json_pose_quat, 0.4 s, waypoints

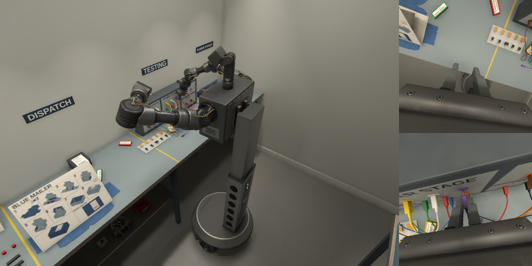R 715 -317 204, 47 -3 -88, -5 -100 0, 11. L 436 393 413, 28 1 -96, 4 -100 0, 30. Base. Camera -520 1079 1231, 46 -64 -61, -81 -58 0
{"right": {"position": [0.715, -0.317, 0.204], "rotation": [0.008, 0.969, -0.024, 0.244], "gripper": 0.011}, "left": {"position": [0.436, 0.393, 0.413], "rotation": [0.004, -0.989, -0.020, -0.143], "gripper": 0.030}, "base": [0.000, 0.000, 0.000]}

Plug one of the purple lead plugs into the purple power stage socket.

{"right": {"position": [0.723, -0.318, 0.204], "gripper": 0.000}}
